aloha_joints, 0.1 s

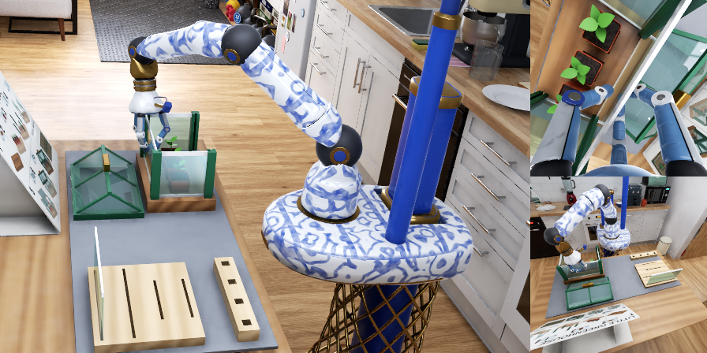R joints 17 45 -34 76 29 79 -55, 480 -279 1006, -8 21 -97, 100 2 -8, 17, tips 0 -17 147, 14 9 146, -13 9 146. Torso joints 577. Base. Camera 709 1489 1873, -27 -85 -46, -96 24 12
[0.295, 0.790, -0.590, 1.333, 0.508, 1.374, -0.958, 0.12, 0.000, -0.017, 0.147, 0.014, 0.009, 0.146, -0.013, 0.009, 0.146, 0.577, 0.000, 0.000, 0.000]

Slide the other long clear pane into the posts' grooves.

[0.294, 0.789, -0.590, 1.333, 0.508, 1.374, -0.958, 0.13, 0.000, -0.018, 0.147, 0.014, 0.009, 0.146, -0.015, 0.009, 0.146, 0.577, 0.000, 0.000, 0.000]
